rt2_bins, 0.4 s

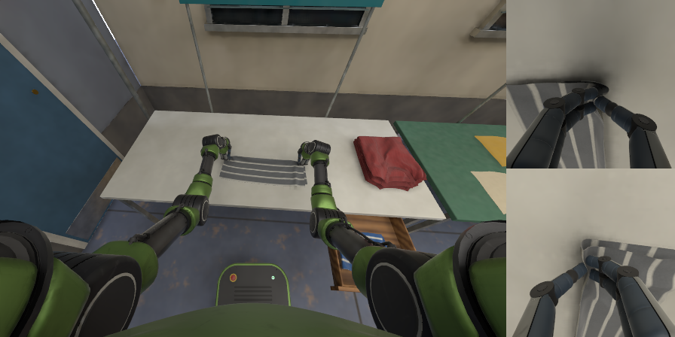R 708 -278 815, 9 6 -99, -98 -14 -10, 0, tips 0 -13 146, 12 2 146, -12 2 147. L 744 152 814, 8 -8 -99, 95 -30 10, 0, tips 0 14 142, 12 2 144, -12 2 144. Base. Head 0 55. Camera 107 0 1612, 57 0 -82, 0 -100 0

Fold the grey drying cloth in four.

0 132 128 122 128 122 128 255 128 128 128 128 128 128 128 128 128 132 128 123 128 124 128 255 128 128 128 128 128 128 128 128 128 128 128 128 128 128
